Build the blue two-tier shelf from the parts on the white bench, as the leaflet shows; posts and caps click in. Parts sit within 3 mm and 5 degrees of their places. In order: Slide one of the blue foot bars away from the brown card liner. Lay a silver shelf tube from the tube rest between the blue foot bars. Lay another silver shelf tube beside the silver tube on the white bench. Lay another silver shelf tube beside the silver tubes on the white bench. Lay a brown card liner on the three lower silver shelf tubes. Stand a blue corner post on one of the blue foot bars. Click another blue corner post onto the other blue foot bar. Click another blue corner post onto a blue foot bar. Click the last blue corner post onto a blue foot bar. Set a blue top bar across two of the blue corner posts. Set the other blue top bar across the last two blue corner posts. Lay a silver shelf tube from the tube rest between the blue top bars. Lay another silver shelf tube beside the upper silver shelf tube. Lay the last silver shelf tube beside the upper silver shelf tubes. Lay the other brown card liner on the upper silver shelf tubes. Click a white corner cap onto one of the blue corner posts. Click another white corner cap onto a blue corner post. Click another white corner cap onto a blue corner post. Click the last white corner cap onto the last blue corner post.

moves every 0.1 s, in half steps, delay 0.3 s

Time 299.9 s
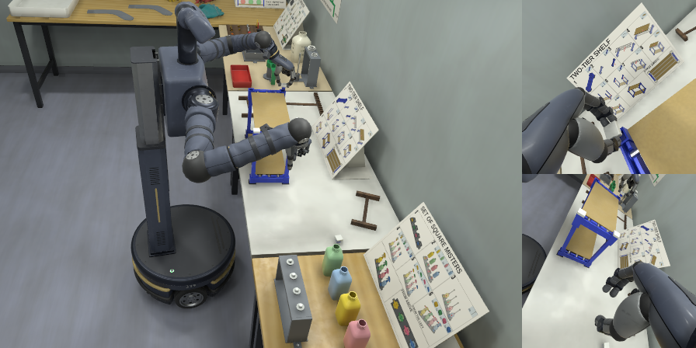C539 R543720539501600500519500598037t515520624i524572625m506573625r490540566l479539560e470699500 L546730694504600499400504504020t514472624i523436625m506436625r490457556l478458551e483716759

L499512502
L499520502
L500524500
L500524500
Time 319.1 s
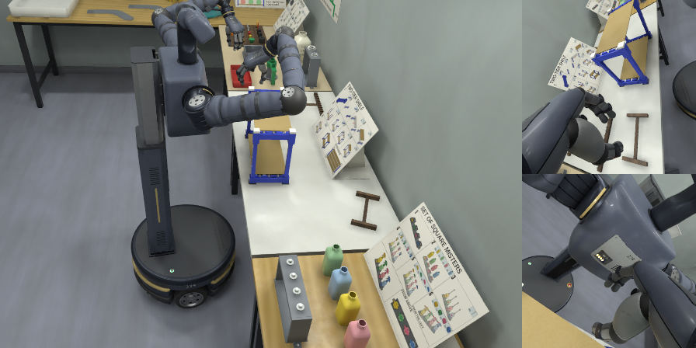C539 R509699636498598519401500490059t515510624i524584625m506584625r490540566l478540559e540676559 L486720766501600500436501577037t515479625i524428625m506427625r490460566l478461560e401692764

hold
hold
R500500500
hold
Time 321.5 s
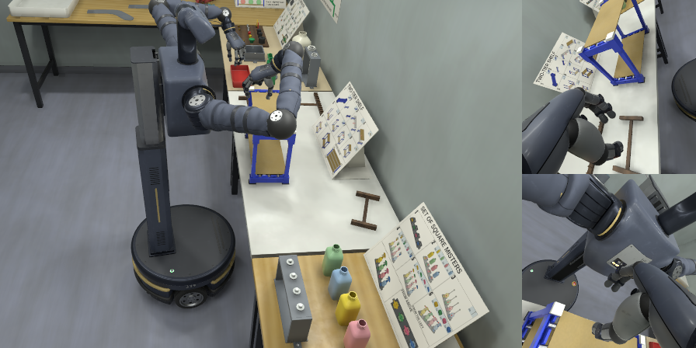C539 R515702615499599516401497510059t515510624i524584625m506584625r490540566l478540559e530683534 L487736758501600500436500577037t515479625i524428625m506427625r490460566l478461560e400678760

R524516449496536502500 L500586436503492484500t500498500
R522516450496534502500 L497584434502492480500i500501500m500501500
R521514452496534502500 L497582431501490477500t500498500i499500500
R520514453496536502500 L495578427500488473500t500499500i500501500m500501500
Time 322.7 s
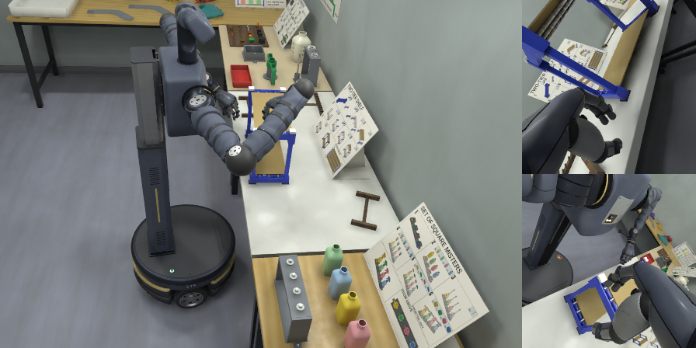C539 R530712581503600508440496580059t515510624i524584625m506584625r490540566l478540559e500698507 L488791712540592502428530562029t515475625i524430625m506430625r490460566l478461560e411700769

R518512446496534502500 L488528407484480473500t500503500
R516510445497534500500 L490518406484480473500i500501501m500500501
R516510442499536502500 L493508406483480474500i500502501
R517510438497536503500e464514492 L500500406481480476500
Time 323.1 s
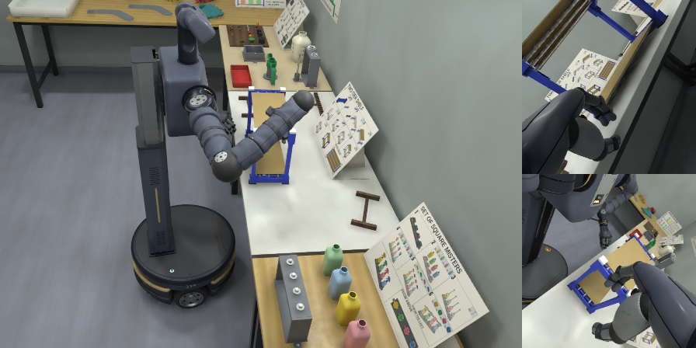C539 R535715570503600504464497593059t515510624i524584625m506584625r490540566l478540559e490701503 L486800691559581499429552548021t515469624i524432625m506433625r490460565l479461559e432728770

R520510435497534503500 L508492406482480478500m500501500
R520510432497534503500 L523482411482480478500
R518508431497532503500 L540474418480478477500
R514506438499526502500e483512498 L561476437480478480500e528554413
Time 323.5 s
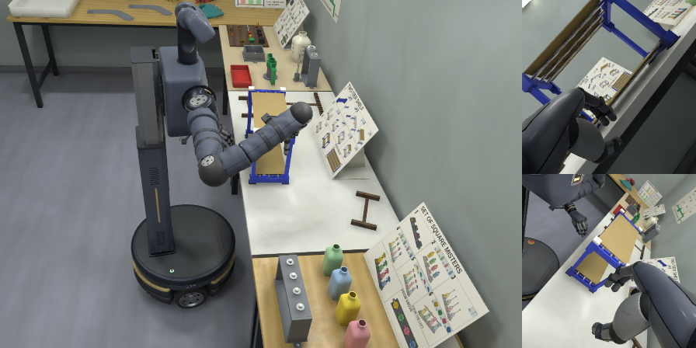C539 R539718557502600502491498600059t515510624i524584625m506584625r490540566l478540559e481704501 L486802671574567500436571530024t515473624i524433626m506433626r490459566l479461560e440758754

R511506454499518502500 L578482460480480483500e540532431
R508502475497510500500 L575490478485486487500e535518454
R502502491 L558496492489490491500e525512474
L533498499494494495500
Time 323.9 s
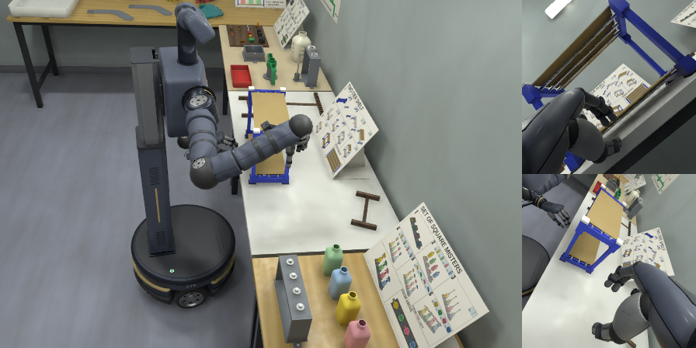C539 R542719542500600501514499599059t515510624i524584625m506584625r490540566l478540559e475706500 L495797653584555504445583508024t515473624i524434626m506434625r490459566l479461560e443775733

R499498502500500500500
hold
R500500500 L500500500
hold
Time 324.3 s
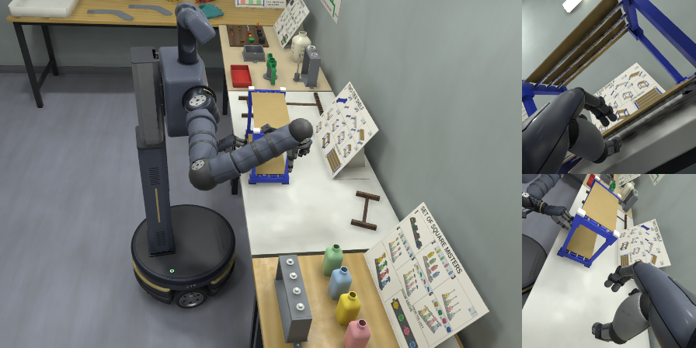C539 R543720538500600500519500598059t515510624i524584625m506584625r490540566l478540559e475707500 L508796651587548507452587496024t515473624i524433626m506434625r490459566l479461560e449778726

L510502501
L524502503
L533502502
L533502502
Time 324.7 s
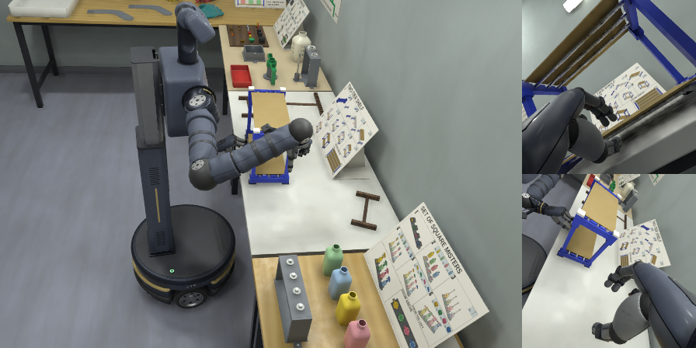C539 R543720538499600500519500598059t515510624i524584625m506584625r490540566l478540559e475707500 L508796650587548507452587496024t515473624i524433626m506434625r490459566l479461560e449778726

L523500504
L509500502
hold
Li500502500m500501500
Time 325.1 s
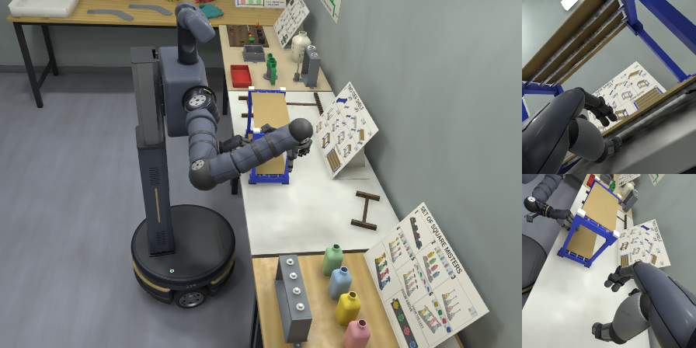C539 R544720538499600500519500598059t515510624i524584625m506584625r490540566l478540559e475707500 L515796651587548507452588496024t515473624i524433626m506434625r490459566l479461560e452778726

L500500500t500496501i500506500m500505500
Li500506500m500505500
Lt500496500i500507500m500505500
Lt500494500i500507500m500505500
Lt500494500i500507500m500505500
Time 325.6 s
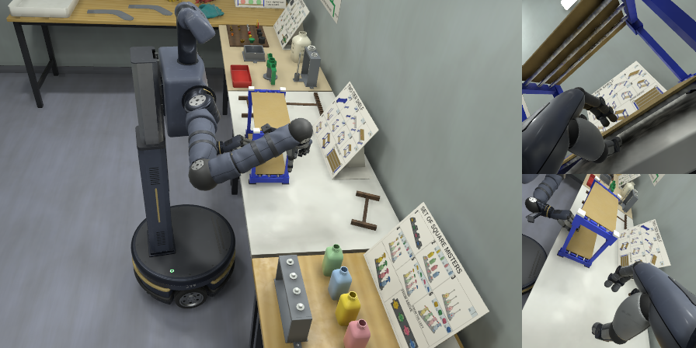C539 R543720538499600500519500598059t515510624i524584625m506584625r490540566l478540559e475707500 L515796651587548507452588496022t515472624i524436626m506435626r490459566l479461560e452777726

Li500507500m500506500
Lt500494500i500502499m500506500
Lt500499500i500502499m500506500
Lt500494498i499507498m500502499
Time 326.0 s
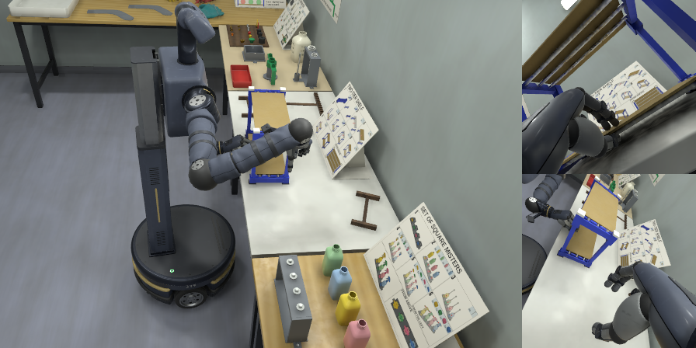C539 R543720538499600500519500598059t515510624i524584625m506584625r490540566l478540559e475707500 L515796651587548507452588496008t515466625i524444626m506442626r490459566l479461560e452777726

Lt501487495i499508497m499504496r500500498l500500498
Lt501481493i498509496m499506495r500500497
Lt501483494i497510496l501500497
L498502499r500500497
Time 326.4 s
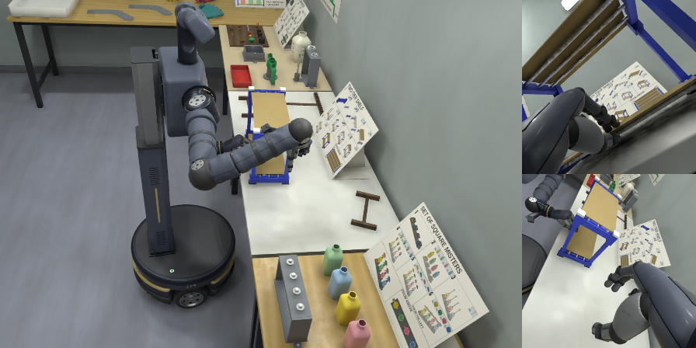C539 R543720538500600500519500598059t515510624i524584625m506584625r490540566l478540559e475707500 L515796651587548507452588496005t515466626i524446627m507446627r490459566l479461560e452777726

L496502499500502503500t501485495i497511496r500500497l501499497
L496502499r500500497
Lt501486495m500506497
L498502499t500493498i498505498m500503499
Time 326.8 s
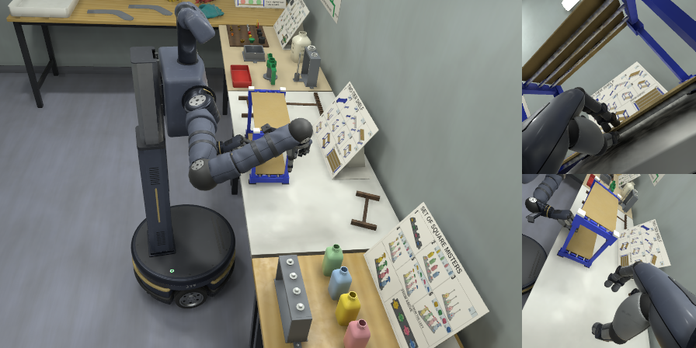C539 R543720538499600500519500598059t515510624i524584625m506584625r490540566l478540559e475707500 L515796651588548507452588496002t516463624i525446626m506445625r490460563l479461557e452778726

Lt499500500i499500500m500499500r500500501l500501501
Lt500501500i500498500m500498500
Lt500502500i500497500m500497500
Lt500503500i500496500m500496500
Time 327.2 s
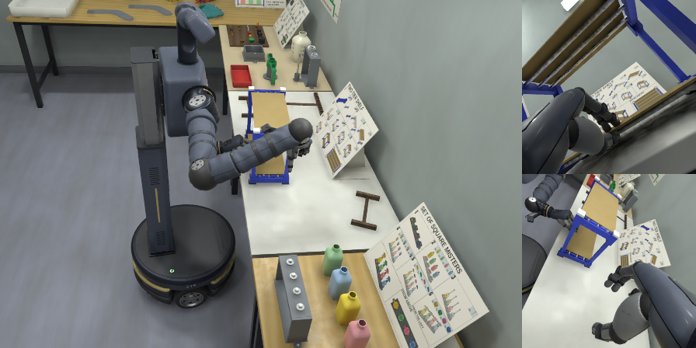C539 R543720538499600500519500598059t515510624i524584625m506584625r490540566l478540559e475707500 L515796651587548506452588497003t516464624i525445627m506445625r490460560l479460555e452777726

Lt500506500i500491499m500494500r500500502l500500502
Lt500504500i499493499
Lt500501500i499496499r500500502
Li499500500r500500502l500500502
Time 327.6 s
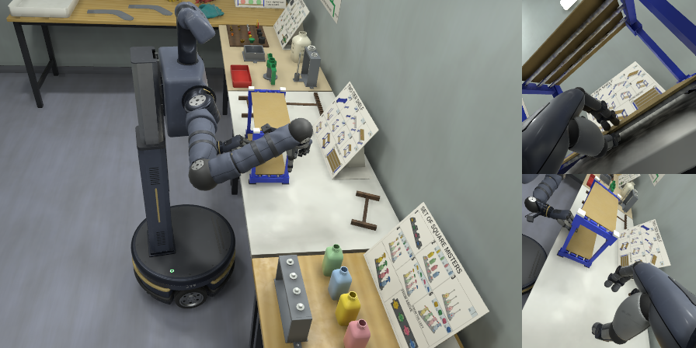C539 R543720538499600500519500598059t515510624i524584625m506584625r490540566l478540559e475707500 L515796651587549506451587497009t516466625i525442627m506442625r491460561l479461556e452777726

hold
Li500501500r499500502l500500502
hold
Lr500500501
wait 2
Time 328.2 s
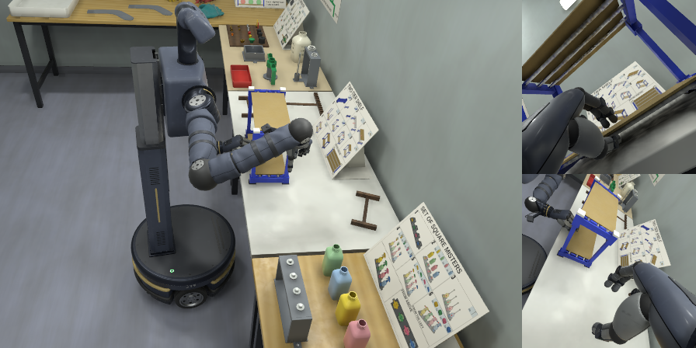C539 R543720538499600500519500598059t515510624i524584625m506584625r490540566l478540559e475707500 L515796651587549506451587497017t516469625i524437626m506437625r490460566l479461559e452777726

L487500499
L470498498498500499500e492500501
L452488497e483502501
L440472495498500499500t499501500e473502503
L441468504494500500500m500499501e471500512
L450470520492500501500e473492522
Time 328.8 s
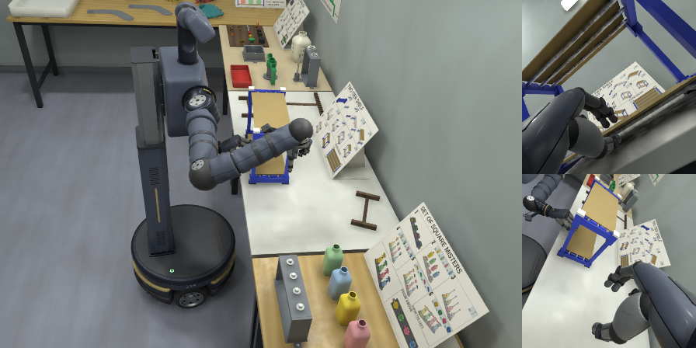C539 R544720538499600500519500598059t515510624i524584625m506584625r490540566l478540559e475707500 L513796651587549506451587497017t516469625i524437626m506437625r490460566l479461560e451777726

L453482541489500501500t500508500i500492500m500492500e471482539
L450496563486498501500t500506500i500494500m500494500e465470555
L441504573489498501500t500507500i500493500m500494500e443462562
L431502572t500507500i500493500m500493500e430456561
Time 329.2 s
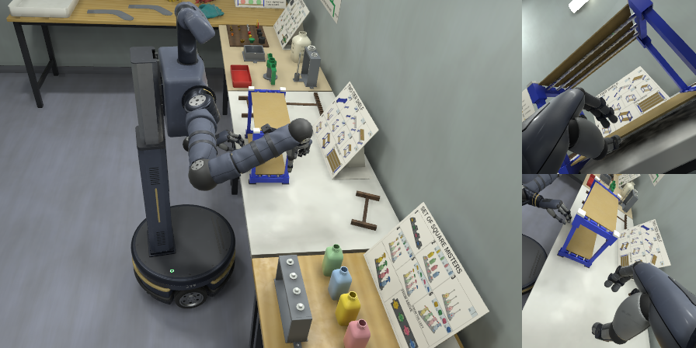C539 R543720538499600500519500598059t515510624i524584625m506584625r490540566l478540559e475707500 L499790652587549504451587493018t515470625i524437626m506436626r490460566l479461560e445777729

L421498566500500500500t500506500e440456553
L416494559507500498500t500513500i500488500m500487500e436454545
L417488549513500498500m500490500e434454535
L416486541515500498500e444456528
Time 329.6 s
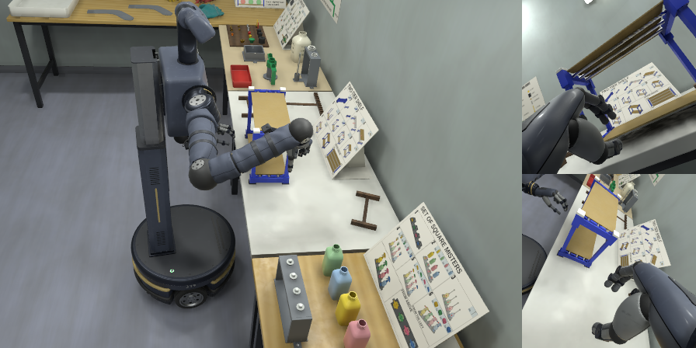C539 R543720539499600500519500598059t515510624i524584625m506584625r490540566l478540559e475707500 L486789666587550501451586486034t515478625i524428626m506428626r490460566l479461560e433769742

L430486529513500498500e450464517
L450488517507500498500e461474511
L472492507
L490498502
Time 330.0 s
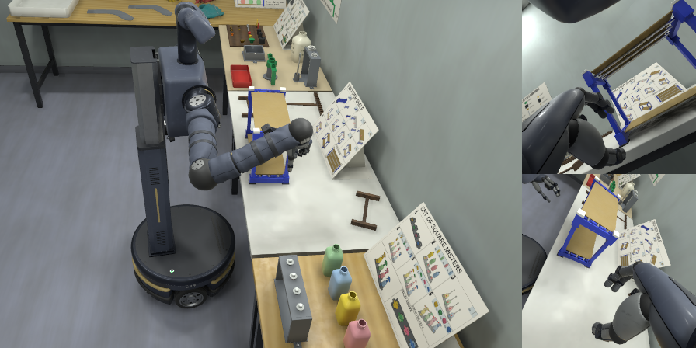C539 R543720538499600500519500598059t515510624i524584625m506584625r490540566l478540559e475707500 L467787678587549504451587494058t514490625i524417626m506416626r490460566l479461560e420759750

hold
hold
Rt500502500i500499500m500499500 L503500503500502500500
Rt500506500i500495500m500495500 L512506516500508503500
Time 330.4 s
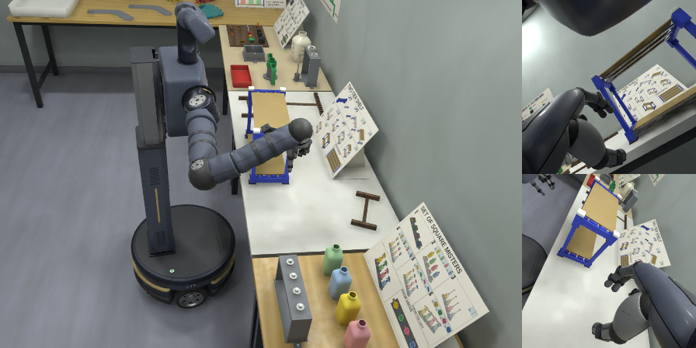C539 R543720538499600500519500598059t515510624i524584625m506584625r490540566l478540559e475707500 L460785680588548505452588496060t515491625i524416626m506416626r490460566l479461560e415755752

L525512532500514506500
Rt500505500i500495500m500495500 L537516551501524508500
Rt500504500i500495500m500495500 L547514565501532508500
Rt500504500i500495500m500495500 L549508572502534510500
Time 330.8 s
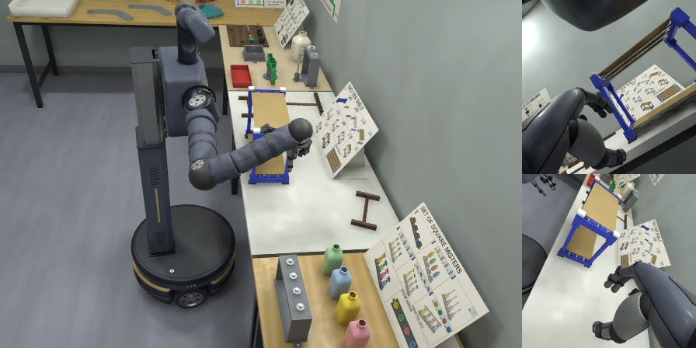C539 R543720538500600500519500598056t515512624i524582625m506583625r490540566l478540559e475707500 L461785681587549503451587498060t515491625i524416626m506416626r490460566l479461560e416753754

Rt500504500i500495500m500495500 L549504572504536511500
Rt500504500i500495500m500495500 L546498572504536511500
Rt500504500i500495500m500495500 L544492574505534510500
Rt500504500i500495500m500495500 L542488574506534511500
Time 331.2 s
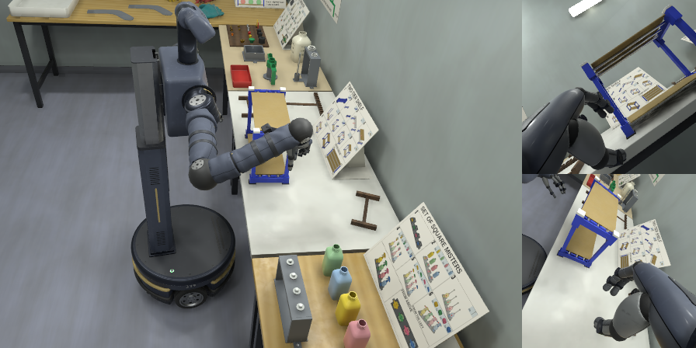C539 R543720539500600500519500598043t515518624i524575625m506576625r490540566l478540559e475707500 L470789694583554485447584510060t515491625i524416626m506416626r490460566l479461560e420733766

Rt500504500i500495500m500495500 L540484575509534511500
Rt500505500i500495500m500495500 L540478575511534512500
Rt500505500i500495500m500495500 L540472578512532513500
Rt500505500i500494500m500495500 L539466580515530513500
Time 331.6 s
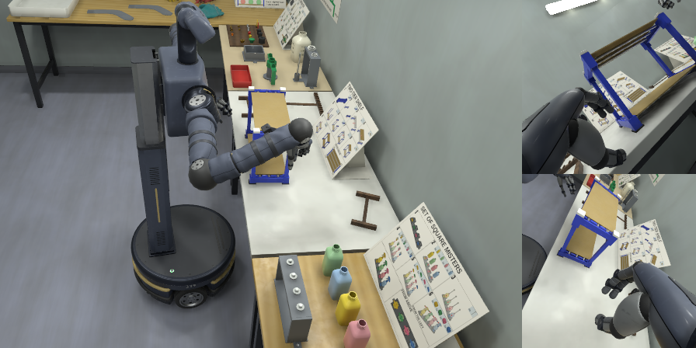C539 R543720538500600500519500598031t515523625i524569626m506569625r490540566l478540559e475707500 L481787711569563464445578531060t515491625i524416626m506416626r490460566l479461560e419710771

Rt500505500i500494500m500495500 L536460580518528513500
Rt500505500i500494500m500495500 L535450581519526514500
Rt500505500i500494500m500495500 L532442582521526516500
Rt500505500i500494500m500495500 L526434579522522517500
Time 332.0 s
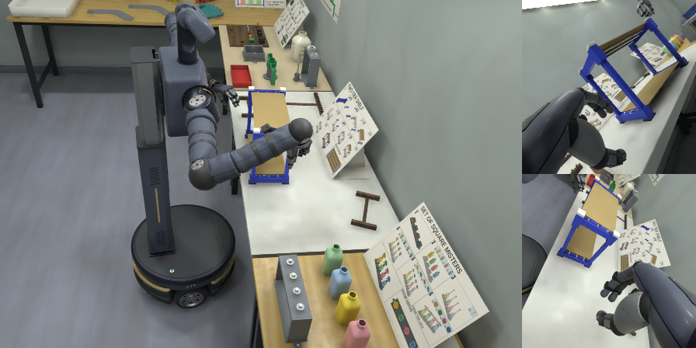C539 R543720538499600500519500598019t515529625i524562626m506563625r490540566l478540559e475707500 L489781729553573457448568552060t515491625i524416626m506416626r490460566l479461560e415697770

Rt500505500i500494500m500495500 L522428575524516518500
Rt500505500i500495500m500495500 L517422571524510518500e492468491
Rt500505500m500495500 L510416565525506520500e494466489
Rt500506500 L502410558524502521500
